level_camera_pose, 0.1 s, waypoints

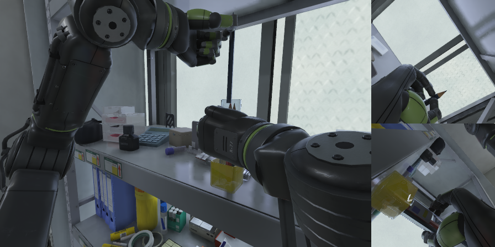R 87 56 320, 39 -9 92, -92 0 39, 32, tips 15 23 124, 24 69 125, 6 70 125, -10 43 56, -22 42 51. L 92 -127 322, 100 -6 8, 8 -3 -100, 0, tips 18 -35 106, 19 -54 108, 7 -44 66, -10 -42 58, -22 -41 53. Camera 1494, 0 14 99, 100 0 0
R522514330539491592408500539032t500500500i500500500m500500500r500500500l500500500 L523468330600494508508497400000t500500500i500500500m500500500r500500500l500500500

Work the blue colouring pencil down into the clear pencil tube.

R522514330539491592408500539018t500511498i499495499m500495498 L523474330599496509509497400000t501496499i501503499
